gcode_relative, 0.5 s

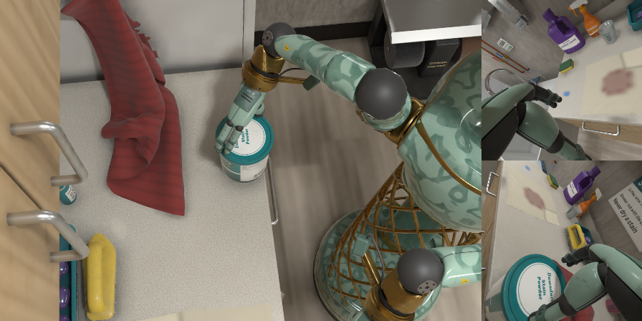R 249 -372 1056, 1 -6 -100, 100 0 1, 81, tips 17 -9 104, 18 89 104, 4 94 106. L 459 -14 1144, 0 0 -100, -100 0 0, 81, tips 13 10 103, 18 -89 104, 3 -89 105. Camera 641 -70 2086, -31 -24 -92, -62 78 1

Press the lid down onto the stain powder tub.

T1 G91 G1 X-31.8 Y2.0 Z67.9 A-0.1 B-0.2 C-0.1 S80.6
T1 M100 (thumb) -4.7 -2.1 -0.3
T1 M100 (middle) -0.8 -3.9 -1.3
T2 G91 G1 X-4.6 Y1.8 Z2.0 A-0.1 B-0.2 C-0.1 S80.6
